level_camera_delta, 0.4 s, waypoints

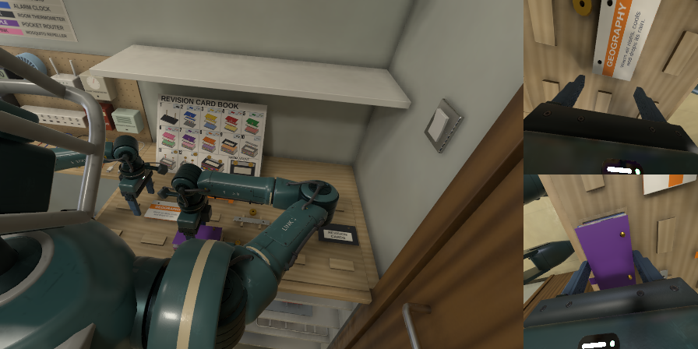R -147 625 452, 1 100 0, 12 0 99, 75. L -349 644 587, 0 100 0, -11 0 -99, 88. Base. Camera 700, 4 65 76, 100 -6 0

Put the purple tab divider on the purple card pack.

R500513500499500500515 L500500500499499500500 B499499500
